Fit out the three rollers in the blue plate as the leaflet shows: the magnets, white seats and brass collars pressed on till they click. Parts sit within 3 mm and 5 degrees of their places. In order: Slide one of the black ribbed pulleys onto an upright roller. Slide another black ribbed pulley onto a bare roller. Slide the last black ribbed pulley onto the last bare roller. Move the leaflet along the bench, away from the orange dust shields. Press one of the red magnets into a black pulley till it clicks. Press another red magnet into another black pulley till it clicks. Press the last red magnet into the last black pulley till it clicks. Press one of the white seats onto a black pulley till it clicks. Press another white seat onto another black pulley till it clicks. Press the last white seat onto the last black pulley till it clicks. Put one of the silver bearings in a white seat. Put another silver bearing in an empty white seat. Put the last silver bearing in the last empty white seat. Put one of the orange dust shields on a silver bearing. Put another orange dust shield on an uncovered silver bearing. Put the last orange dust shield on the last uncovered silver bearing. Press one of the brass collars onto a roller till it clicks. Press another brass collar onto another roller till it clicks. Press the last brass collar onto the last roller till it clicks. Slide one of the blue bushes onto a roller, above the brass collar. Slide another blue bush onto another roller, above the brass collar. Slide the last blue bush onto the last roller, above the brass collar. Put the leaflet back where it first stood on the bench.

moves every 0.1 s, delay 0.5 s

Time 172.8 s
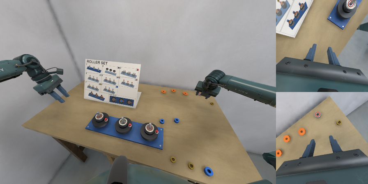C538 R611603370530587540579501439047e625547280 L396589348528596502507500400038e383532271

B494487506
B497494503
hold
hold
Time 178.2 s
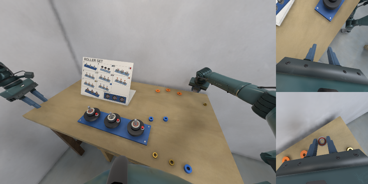C538 R608604392530586541581500441030e610551297 L372589338534594502507500400038e376535265

R448489478500495500500
R448491477499495500500
R447493477499495500500
R447494477499495500500
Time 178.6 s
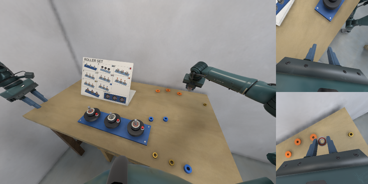C538 R591597384527587542584500446030e612548296 L372589338534594502507500400038e376536265

R447495478500495500500
R448495478500495501500e479498517
R448496477500495501500e476496518
R448496477499495500500e472498519
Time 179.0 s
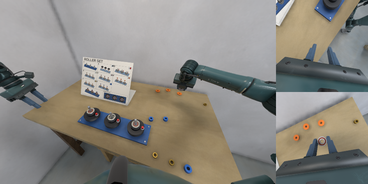C538 R570592375524586544588500452030e608547299 L372589338534594502507500400038e376535265

R448497477499495500500
R448498477500495500500
R448499477500495500500
R448499477500495500500
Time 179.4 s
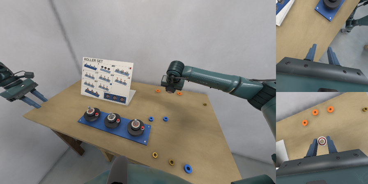C538 R548590366521586546591500458030e600546306 L372589338534594502507500400038e376535265

R448499477500495500500
R448500477499494500500e457496513
R448500477499494500500e456487511 Le500500501
R448499477500495501500e454484508
